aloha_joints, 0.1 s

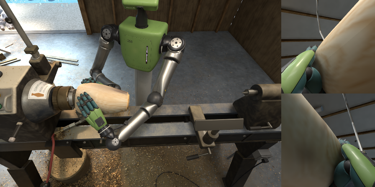R joints 18 24 -54 117 -97 -72 95, 510 -113 207, 98 -20 6, -8 -14 99, 96, tips 7 -35 106, 19 135 102, 4 132 107, -13 125 109, -30 121 89. L joints 55 -2 -27 41 140 -94 -82, 559 -78 214, -44 -88 -15, 4 15 -99, 96, tips 4 34 107, 20 -135 102, 4 -133 107, -13 -126 109, -30 -121 89. Camera 870 317 812, -61 -24 -76, -37 93 1
[0.968, -0.032, -0.478, 0.722, 2.445, -1.634, -1.427, 1.00, 0.004, 0.034, 0.107, 0.020, -0.135, 0.102, 0.004, -0.133, 0.107, -0.013, -0.126, 0.109, -0.030, -0.121, 0.089, 0.314, 0.410, -0.936, 2.043, -1.699, -1.251, 1.652, 1.00, 0.007, -0.035, 0.106, 0.019, 0.135, 0.102, 0.004, 0.132, 0.107, -0.013, 0.125, 0.109, -0.030, 0.121, 0.089]

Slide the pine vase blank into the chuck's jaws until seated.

[0.926, -0.024, -0.498, 0.830, 2.412, -1.550, -1.401, 1.00, 0.015, 0.031, 0.111, 0.021, -0.126, 0.109, 0.004, -0.128, 0.109, -0.013, -0.125, 0.109, -0.030, -0.121, 0.089, 0.332, 0.356, -0.914, 2.003, -1.671, -1.263, 1.605, 1.00, 0.015, -0.032, 0.110, 0.021, 0.127, 0.110, 0.004, 0.129, 0.109, -0.013, 0.125, 0.109, -0.030, 0.121, 0.089]
